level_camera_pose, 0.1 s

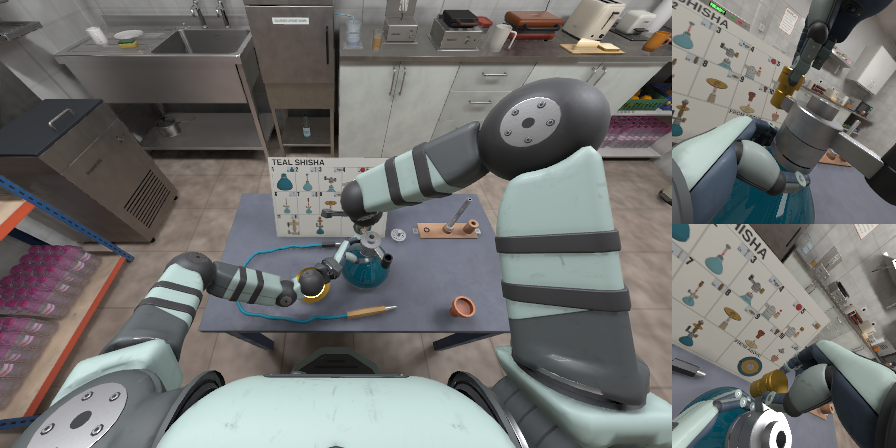R 75 521 379, -1 100 3, 31 -2 95, 16, tips 12 18 104, 12 56 105, 6 38 53, -8 36 46. L 99 611 326, 97 22 8, 9 0 -100, 50, tips 13 -11 105, 18 -71 105, 4 -77 105, -10 -86 102. Base. Head 0 55. Camera 1458, 0 82 57, 100 0 0
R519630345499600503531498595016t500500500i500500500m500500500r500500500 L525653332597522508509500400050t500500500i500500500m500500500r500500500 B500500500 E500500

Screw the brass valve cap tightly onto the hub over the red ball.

R519630345500600504569497573001t502519495i502483495 L525653331597522509509500400036t497474494i500518498m500511499r500504501
